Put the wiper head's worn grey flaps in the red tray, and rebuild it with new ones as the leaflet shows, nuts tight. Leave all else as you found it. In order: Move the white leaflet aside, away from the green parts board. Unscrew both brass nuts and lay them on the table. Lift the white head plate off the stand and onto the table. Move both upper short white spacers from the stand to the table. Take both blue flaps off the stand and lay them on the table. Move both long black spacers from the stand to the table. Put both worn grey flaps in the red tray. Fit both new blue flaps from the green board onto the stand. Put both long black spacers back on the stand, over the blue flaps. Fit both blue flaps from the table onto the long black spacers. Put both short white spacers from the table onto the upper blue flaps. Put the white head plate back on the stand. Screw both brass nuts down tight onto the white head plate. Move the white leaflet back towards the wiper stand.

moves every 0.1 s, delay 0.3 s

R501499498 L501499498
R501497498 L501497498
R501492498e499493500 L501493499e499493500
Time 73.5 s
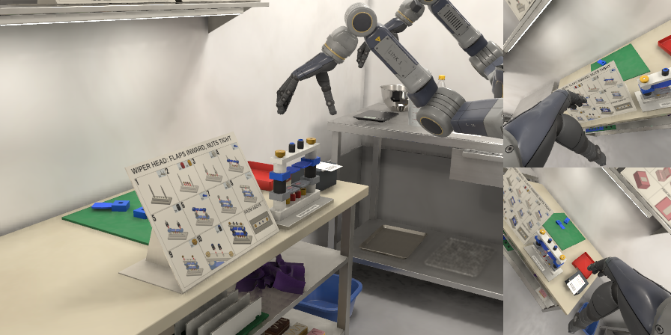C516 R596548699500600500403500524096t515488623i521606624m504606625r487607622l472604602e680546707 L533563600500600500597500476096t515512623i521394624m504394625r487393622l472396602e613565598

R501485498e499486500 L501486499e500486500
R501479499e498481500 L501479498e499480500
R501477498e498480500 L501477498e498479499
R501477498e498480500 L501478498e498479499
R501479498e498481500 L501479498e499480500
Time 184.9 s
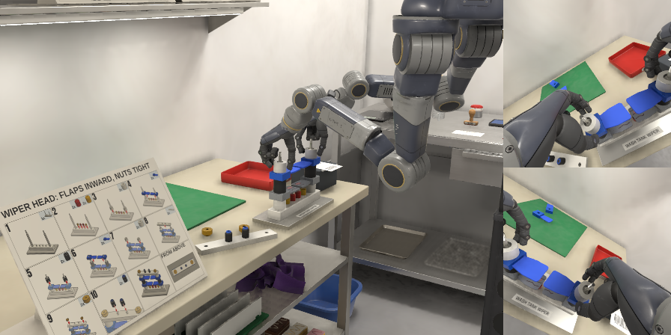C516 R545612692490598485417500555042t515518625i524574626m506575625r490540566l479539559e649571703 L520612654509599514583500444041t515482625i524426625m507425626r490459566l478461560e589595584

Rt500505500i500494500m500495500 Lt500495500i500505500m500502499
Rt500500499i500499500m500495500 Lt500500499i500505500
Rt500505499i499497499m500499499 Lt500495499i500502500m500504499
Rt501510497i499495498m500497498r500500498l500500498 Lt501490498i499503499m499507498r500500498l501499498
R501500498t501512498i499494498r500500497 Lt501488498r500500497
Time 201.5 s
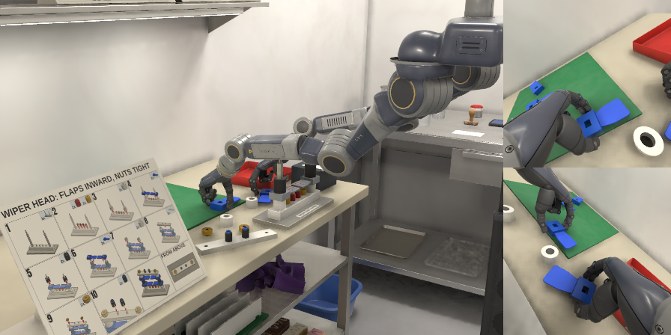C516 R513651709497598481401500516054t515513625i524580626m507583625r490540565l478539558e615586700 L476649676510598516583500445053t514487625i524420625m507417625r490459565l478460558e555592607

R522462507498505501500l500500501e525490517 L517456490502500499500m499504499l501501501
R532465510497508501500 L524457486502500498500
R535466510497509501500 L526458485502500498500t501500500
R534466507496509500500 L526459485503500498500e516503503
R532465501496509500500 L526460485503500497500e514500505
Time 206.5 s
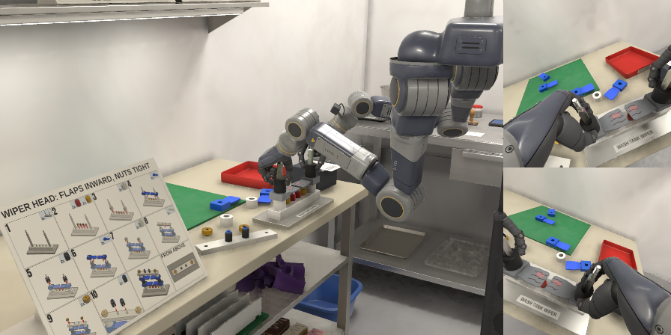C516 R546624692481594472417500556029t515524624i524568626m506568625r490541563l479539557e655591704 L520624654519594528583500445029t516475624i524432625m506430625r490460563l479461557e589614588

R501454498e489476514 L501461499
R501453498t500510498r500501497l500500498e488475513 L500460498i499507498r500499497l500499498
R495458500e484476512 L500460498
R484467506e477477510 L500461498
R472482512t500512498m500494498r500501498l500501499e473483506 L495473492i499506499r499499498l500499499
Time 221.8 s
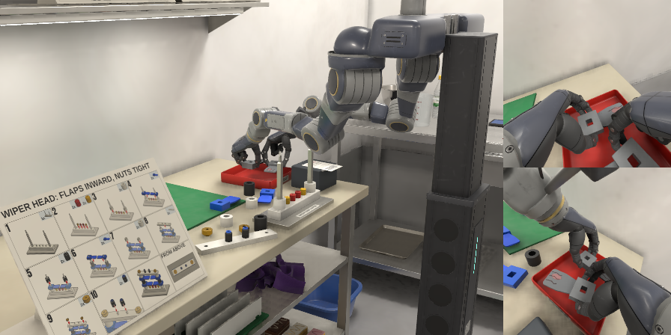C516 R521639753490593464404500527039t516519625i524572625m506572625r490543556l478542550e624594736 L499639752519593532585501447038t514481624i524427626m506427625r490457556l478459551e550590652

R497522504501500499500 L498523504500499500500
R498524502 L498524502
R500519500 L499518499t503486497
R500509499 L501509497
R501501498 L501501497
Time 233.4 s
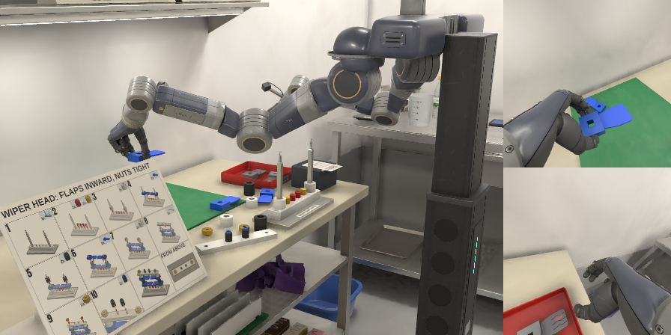C516 R512620783463593494484500599054t515513625i524581625m506581626r490540566l479538559e613589740 L423602644520593530583501444038t515484624i524431625m507430626r490457556l478458551e503582626

R497491511501519500500e476486502 L511472489501504499500t501486498i499506499m500506498
R497491511501519500500e473486500 L511472489500505499500t501487498m500505498
R497491511500519500500e472485499 L511472489500505500500t501488498i499505499
R496490512500519500500 L511472489500504500500
R496490513501519500500 L511472489500504500500e492483499
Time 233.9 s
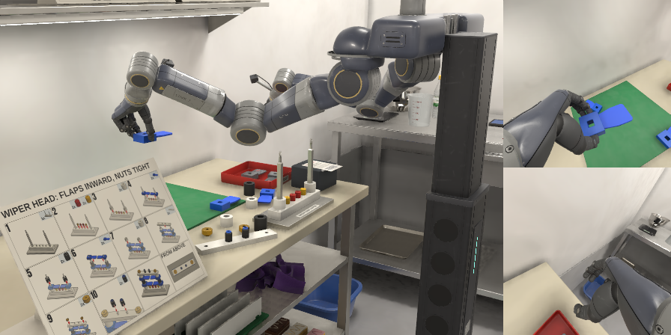C516 R510615791464593508520500598054t515513625i524581625m506581626r490540566l479538559e600583742 L429586638523593529578500438038t515484624i524430625m507430626r490457556l478458551e500577625

R496490513501519500500 L510471489500505500500e493476504
R498492510500514500500 L508478492e496473510
R500495504500506500500 L505490497e498482508
hold
hold
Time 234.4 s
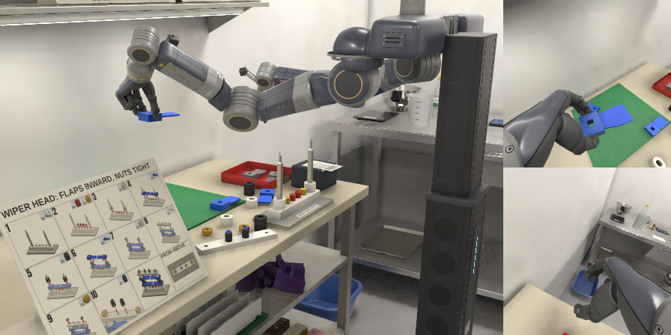C516 R507610799468593520553500585054t515513625i524581625m506581626r490540566l479538559e585574740 L434571632525593527573501431039t515484624i523430625m507430625r490457556l478458551e496568624

L501499499500501500500
hold
L501499499500500500500
hold
hold
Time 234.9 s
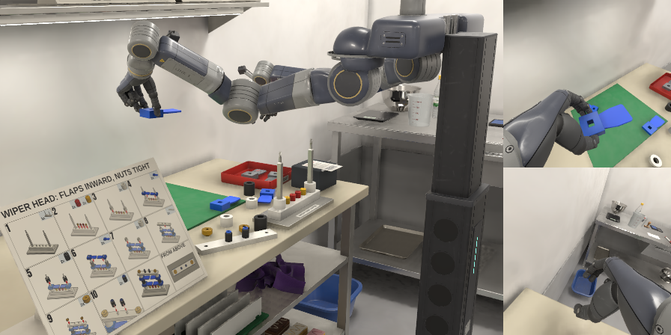C516 R507610800469593521555500583054t515513625i524581625m506581626r490540566l479538559e582572739 L434570632525593527572500430039t515484624i523430625m507430625r490457556l478458551e495564627

R502500500
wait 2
R502499499
hold
B500501501
B500508510
B500521527
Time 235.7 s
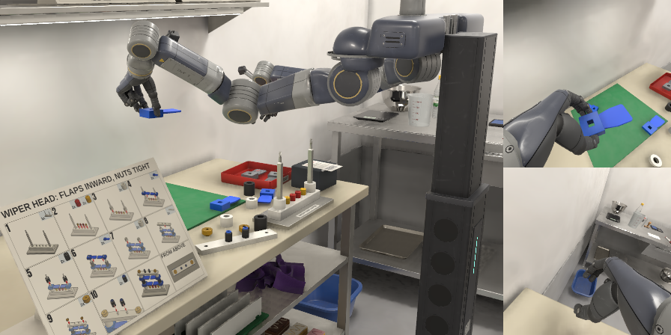C516 R507610800469593521555500583054t515513625i524581625m506581626r490540566l479538559e582572739 L434570632525593527572500431039t515484624i523430625m507430625r490457556l478458551e495564627

B500535543
B500544555
B499548559
B499545556
B499537546
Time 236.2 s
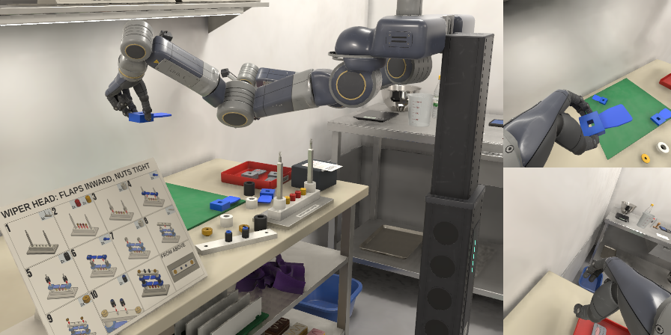C516 R486611782467593517547501588054t515513625i524581625m506581626r490540566l479538559e569572730 L429570608522593528578500438039t515484624i523430625m507430625r490457556l478458551e491564611

B500524532
B500511515
B502508512
B506518525
Lt500488498m499505499 B509533543
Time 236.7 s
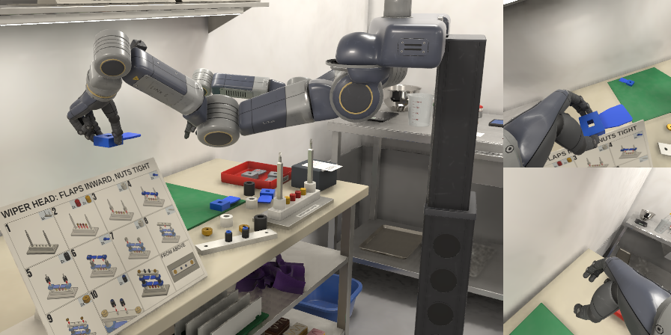C516 R450609739465593513531499595054t515513625i524581625m506581626r490540566l479538559e539573703 L424570557517593533588501452039t515484624i523430625m507430625r490457556l478458551e484564572

B511543555
B512547560
B511545557
B509536546
B506523531
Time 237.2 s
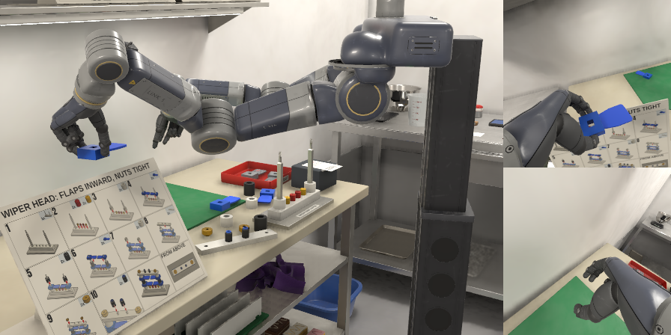C516 R422610706463593506517500599054t515513625i524581625m506581626r490540566l479538559e519572684 L422571523513593534594500465039t514483624i523430625m506429626r490457556l478458551e481563546

B502509513
hold
hold
hold
hold
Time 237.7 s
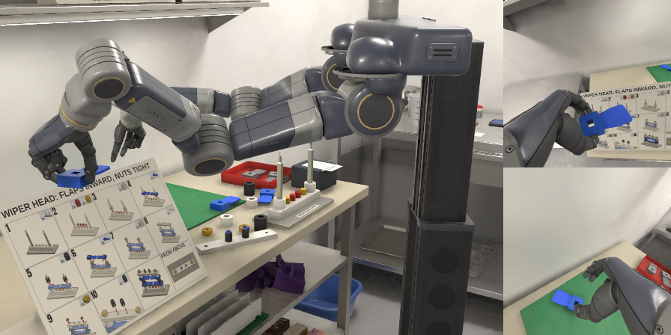C516 R404610672463593503505499600054t515513625i524581625m506581626r490540566l479538559e499573658 L426570490508593536597501477039t514483624i523430625m506429626r490457556l478458551e481564517

hold
hold
hold
hold
hold
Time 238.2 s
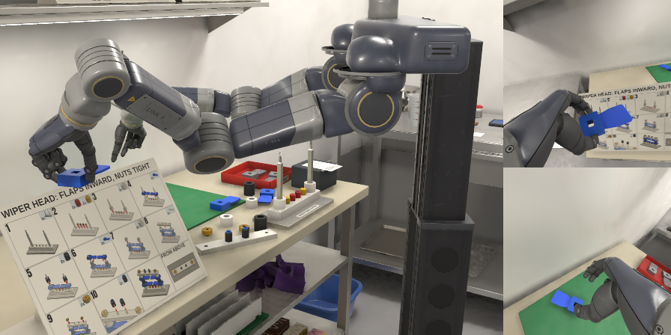C516 R403610672463593502505499600054t515513625i524581625m506581626r490540566l479538559e499572658 L426570490508593536597500477039t514483624i523430625m506429626r490457556l478458551e481564517

R502522502
R502544503
R502552504
R502550505500501501500
R502547504
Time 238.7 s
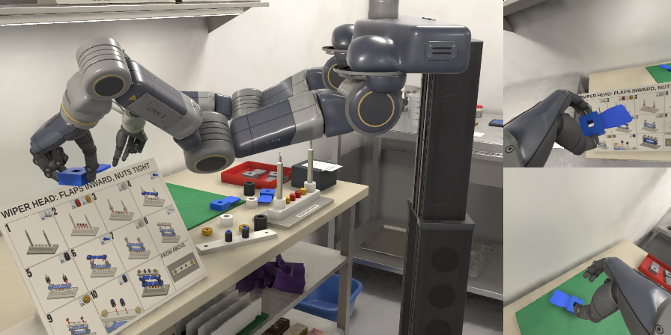C516 R404617673463593502505500600054t515513625i524581625m506581626r490540566l479538559e499574658 L426570491508593536597500477039t514483624i523430625m506429626r490457556l478458551e481564517

R503540502
R503523500
R502506500
hold
hold
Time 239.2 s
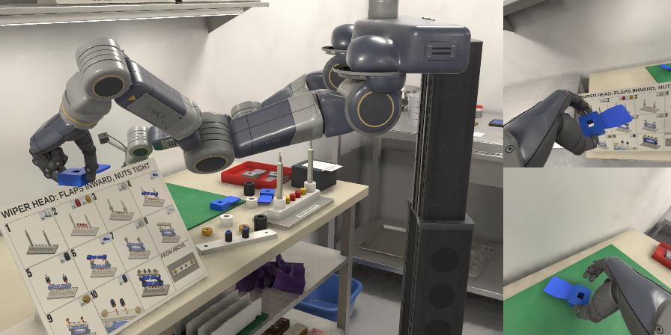C516 R404642675463593502506500600054t515513625i524581625m506581626r490540566l479538559e500582651 L426570491508593536597500477039t514483624i523430625m506429626r490457556l478458551e481564517

hold
hold
hold
R502498500
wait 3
R501506498500499500500
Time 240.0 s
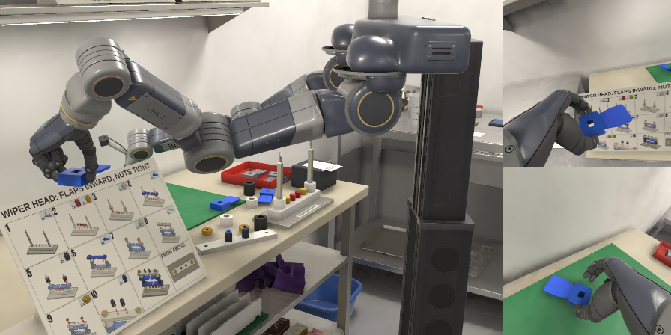C516 R404642675462593502506500600054t515513625i524581625m506581626r490540566l479538559e500582650 L426570491508593536597500477039t514483624i523430625m506429626r490457556l478458551e481564517

R501513497
R502515498
R502513499
R503507500 Li500507499
hold
hold
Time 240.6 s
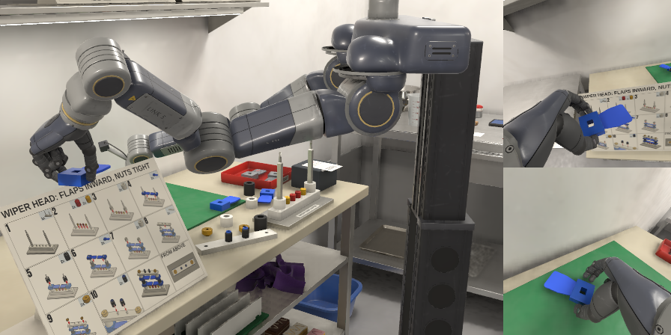C516 R403647674462593502505500600054t515513625i524581625m506581626r490540566l479538559e499582648 L426570491508593536597500477039t514483624i523430625m506429626r490457556l478458551e481564517

hold
Rt500505500i500495500m500495500
hold
Rt499505500i500495500
Rt499504500i500495500m500495500
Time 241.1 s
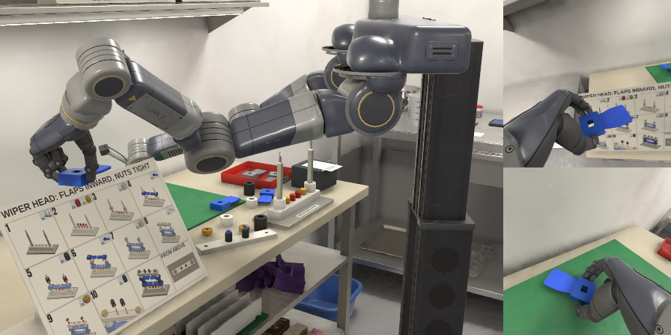C516 R403649674462593502505499600054t515513625i524581625m506582625r490540566l479538559e498582646 L426570491508593536597500477039t514484624i524430626m506429626r490457556l478458551e481564517

Rt500504500i500495500m499495500
Rt500499500i500495500m499495500
Ri499500500m499494500
Lt502488499i499507498m500505499
hold
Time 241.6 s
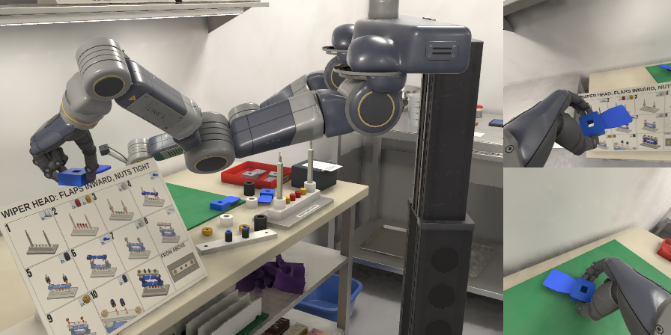C516 R404649674462593503505499600044t515518625i524574626m507579626r490540566l479538559e498582647 L426570491508593536597500477039t514484624i524430626m506429626r490457556l478458551e481564517

Rm500494500
hold
Rm500494500
Rm499493499
hold
Rm499493499
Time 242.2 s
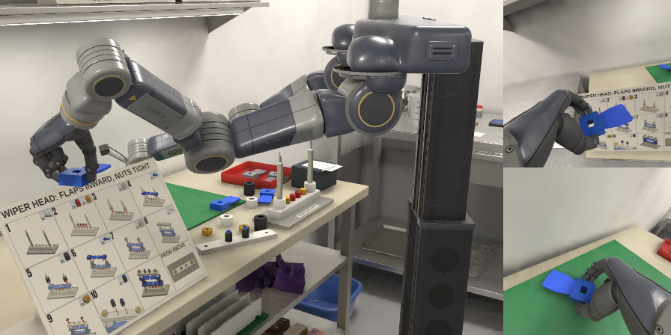C516 R404649675462593503505499600044t515516625i523575626m507576626r490540566l479538559e498582647 L426570491508593536597500477039t515484625i524430625m506430626r490457556l478458551e481564517

Rt500504500i500498500m500497499
Rt501510498i500495499m500494498r500500498l500501499
Rt501515498i500493499m500492498r500500497l501500497
R502492499t501515497m499491497
R502475499i499492499m499490498r500500497l501501497e502495513
R502460500t500510498i499495499m499493498r500500497l501500497e503492519
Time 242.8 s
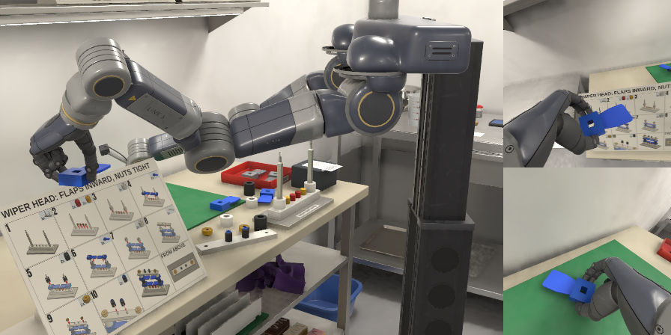C516 R404649674462593503505499600041t515517625i523573625m507573626r490540565l479539559e498582647 L426570491508593536597500477039t515484625i524430625m506430626r490457556l478458551e481564517

R502455500t500511498
R502453501t500513498i500495499r500500497l500500498
R502453500t501515498i500494499m500493498l500501498
R501453500r500501497
R501454500
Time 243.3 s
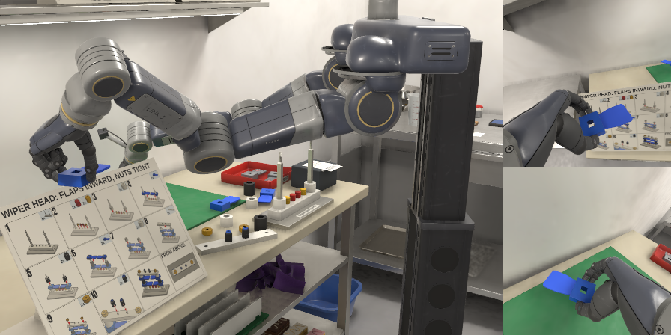C516 R404637674462593502505500600039t515518624i523572625m506572625r491540561l480539555e500580654 L426570491508593536597500477039t515484625i524430625m506430626r490457556l478458551e481564517

R502464500t501515497m500492498l500501499
R502483500r499501499
R501496500
hold
Ri499493499r500501499l500501499
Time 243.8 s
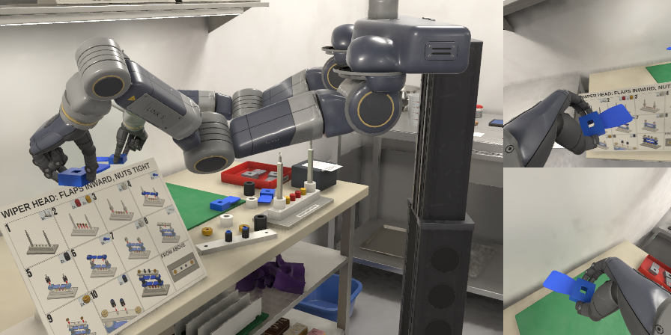C516 R404611674462593502505500600039t515518624i524572625m506572625r491541557l479540552e499574659 L426570491508593536597500477039t515484625i524430625m506430626r490457556l478458551e481564517

hold
hold
B495497493
B487491480
B477485465
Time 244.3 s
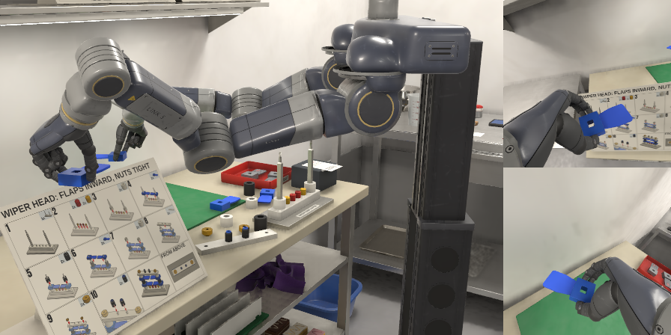C516 R404610674462593502505500600039t515519624i523572625m507572626r490542556l478542551e499573659 L426570491508593536597500477039t515484625i524430625m506430626r490457556l478458551e481564517

B469479452
B461475442
B456472435
B453471430
B452470429
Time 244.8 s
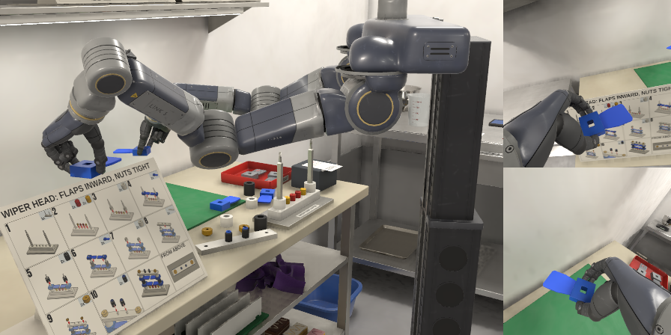C516 R423610695463593506515499599039t515519624i523572626m507572626r490542556l478542551e518574672 L427571510512593535594500467039t515484625i524430625m506430626r490457556l478458551e486564532

B454471431
B457473435
B462476442
B469480453
B477485465
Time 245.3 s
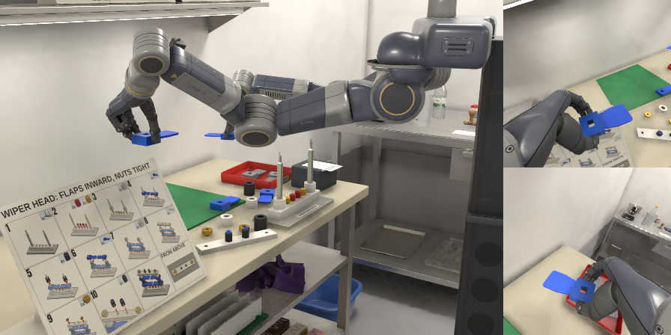C516 R490610744465593515540500592039t515519624i523572626m507572626r490542556l478542551e573573696 L445570565520593531583500444039t515484625i524430625m506430626r490457556l478458551e506564570

B487491479
hold
hold
hold
R502498499500500500500
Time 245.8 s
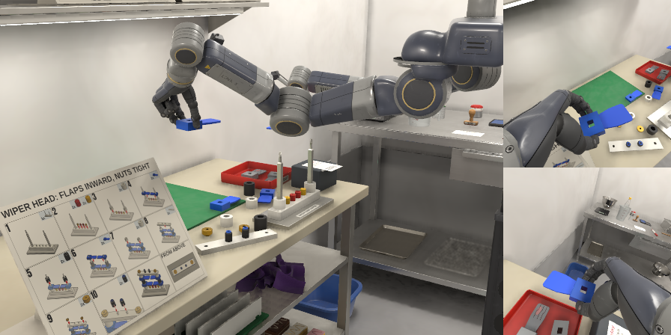C516 R536610765468592520554500584039t515519624i523572626m507572626r490542556l478542551e609573703 L463570595525593527573500431039t515484625i524430625m506430626r490457556l478458551e523564589

hold
R506498500
hold
hold
hold
